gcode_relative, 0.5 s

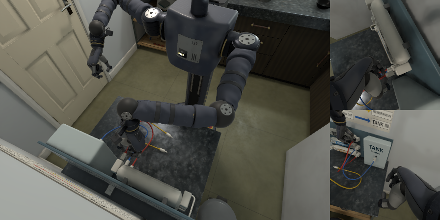R 382 -331 228, 8 41 -91, 100 1 9, 20, tips 16 22 106, 17 71 108, 6 44 74, -10 40 66, -21 39 59. L 647 -2 196, 41 -49 -76, 10 -81 58, 0, tips 18 -36 106, 19 -59 108, 6 -44 74, -10 -40 66, -21 -39 59. Base. Camera 761 282 855, -46 -32 -83, -52 85 -4

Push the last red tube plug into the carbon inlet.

T1 G91 G1 X0.0 Y0.0 Z0.0 A0.0 B0.0 C0.0 S20.3
T2 G91 G1 X11.0 Y1.5 Z0.2 A-0.2 B1.7 C1.9 S0.3
T2 M100 (thumb) 1.7 -10.2 -7.1
T2 M100 (index) 1.8 8.6 -6.4
T2 M100 (middle) 0.1 -0.1 -3.6
T2 M100 (ring) 0.0 0.1 -3.5
T2 M100 (little) 0.7 -1.1 -3.3
